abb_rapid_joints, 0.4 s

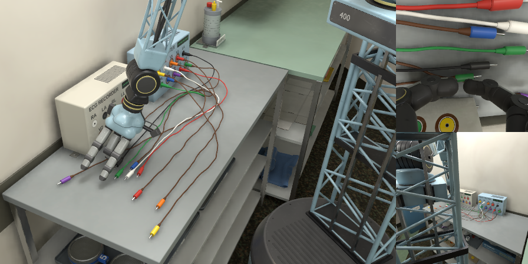R joints 21 71 -1 91 -11 -2 -50, 768 -282 12, 31 -13 -94, 74 65 16, 6, tips 0 -17 154, 30 121 160, 0 12 157, -30 121 160. Torso joints 756. Base. Camera 1052 678 790, -42 -70 -57, -87 49 4
MoveAbsJ [20.9,70.9,-0.9,91.1,-11.1,-1.9,-49.5], vmax, fine, tool0;
g_MoveTo 5.7;
Set_thumb [0.0,-17.2,153.9];
Set_index [30.3,120.9,159.9];
Set_middle [0.0,11.8,156.6];
Set_ring [-30.3,120.9,159.9];
Set_torso [755.6];
Set_base [0.0,0.0,0.0];

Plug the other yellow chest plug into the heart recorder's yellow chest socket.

MoveAbsJ [19.5,71.6,-1.1,89.7,-10.4,-1.1,-48.8], vmax, fine, tool0;
g_MoveTo 16.5;
Set_thumb [0.0,-21.1,158.5];
Set_index [30.3,124.7,157.1];
Set_middle [0.0,18.9,160.1];
Set_ring [-30.3,124.6,157.0];
Set_base [0.2,-0.1,0.0];
